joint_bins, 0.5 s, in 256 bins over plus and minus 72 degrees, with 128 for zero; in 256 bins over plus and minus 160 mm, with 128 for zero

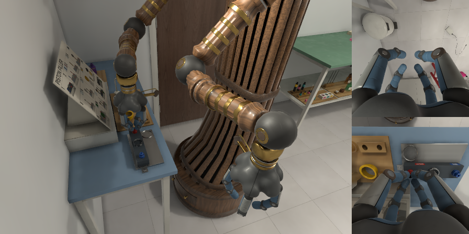R joints 27 44 -90 96 44 -94 34, 565 29 883, 0 0 -100, 83 56 0, 12, tips 0 -16 179, 15 0 179, 0 16 179, -16 0 179. L joints -27 42 99 115 -43 -104 -56, 416 546 924, -2 -2 -100, -86 -50 2, 40, tips 0 30 179, 30 0 179, 0 -30 179, -30 0 179. Torso joints 511. Base. Camera 775 732 1514, -40 -66 -63, -86 51 2

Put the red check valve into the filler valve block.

128 127 127 125 127 130 127 0 128 135 128 124 128 128 128 123 128 135 128 129 128 128 128 128 128 128 128 53 128 128 128 128 128 128 128 128 128 128 128 128 128 128 128 128
